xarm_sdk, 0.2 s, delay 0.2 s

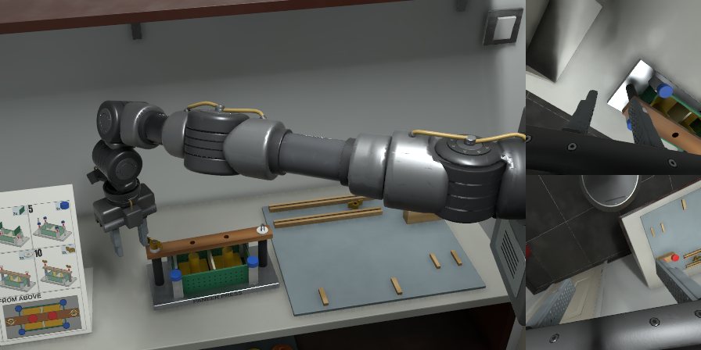R 381 -61 451, 0 0 -100, 0 100 0, 110. L 327 815 136, 0 0 -100, 59 -81 0, 44. Base. Camera -712 527 1066, 81 2 -59, 1 -100 -1
right.set_servo_cartesian([380.6, -61.5, 450.8, 180.0, 0.0, -180.0])
right.set_gripper_position(850)
left.set_servo_cartesian([326.8, 815.1, 135.7, 179.9, 0.1, 35.9])
left.set_gripper_position(337)
base.move(0.0, 0.0, 0.0)

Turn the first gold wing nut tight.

right.set_servo_cartesian([381.5, -61.9, 450.4, 180.0, 0.0, -180.0])
left.set_servo_cartesian([340.4, 788.9, 135.0, 180.0, -0.2, 48.2])
left.set_gripper_position(338)
base.move(0.1, 0.0, 0.0)
